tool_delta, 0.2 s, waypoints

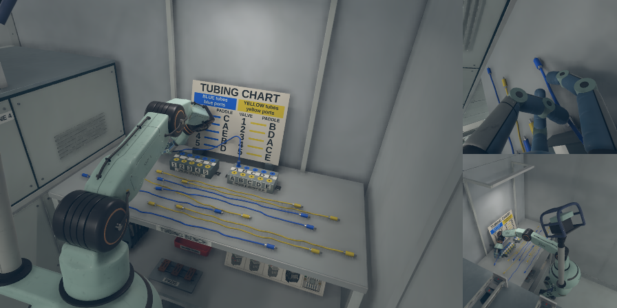R -285 658 1194, -76 65 6, 65 76 -5, 28, tips 0 28 102, 17 9 147, -16 10 147. Base. Camera 712, 2 49 87, 100 -4 0

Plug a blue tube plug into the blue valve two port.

R501500501500501500499t500500499i500500500m500499500 B500500500
